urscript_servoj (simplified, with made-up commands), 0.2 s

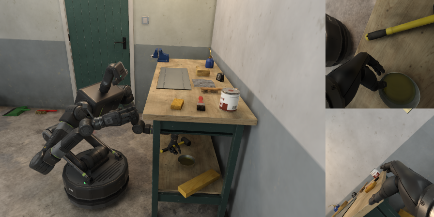R joints 42 60 12 135 -92 25 -104, 498 -182 720, 14 99 8, 93 -16 33, 96, tips 15 -12 123, 21 106 124, 4 106 125, -13 107 122, -28 104 102. L joints 41 9 23 75 2 -94 155, 529 426 70, 56 0 -83, 83 -1 56, 22, tips 12 -12 125, 23 -48 125, 6 -48 124, -10 -41 61, -21 -40 55. Torso joints 30. Camera 1156 -992 1210, -44 79 -42, 87 50 3
right: servoj([0.7359, 1.0423, 0.2021, 2.3641, -1.6038, 0.4334, -1.8080])
right: rq_move(0)
right: set_thumb([0.015, -0.012, 0.123])
right: set_index([0.021, 0.106, 0.124])
right: set_middle([0.004, 0.106, 0.125])
right: set_ring([-0.013, 0.107, 0.122])
right: set_little([-0.028, 0.104, 0.102])
left: servoj([0.7087, 0.1608, 0.4081, 1.3093, 0.0302, -1.6354, 2.7004])
left: rq_move(197)
left: set_thumb([0.012, -0.012, 0.125])
left: set_index([0.023, -0.048, 0.125])
left: set_middle([0.006, -0.048, 0.124])
left: set_ring([-0.010, -0.041, 0.061])
left: set_little([-0.021, -0.040, 0.055])
set_torso([0.030])

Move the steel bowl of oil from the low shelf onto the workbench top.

left: servoj([0.7172, 0.1550, 0.4061, 1.2662, 0.0217, -1.5984, 2.7112])
left: rq_move(203)
left: set_thumb([0.012, -0.014, 0.124])
left: set_middle([0.006, -0.049, 0.124])
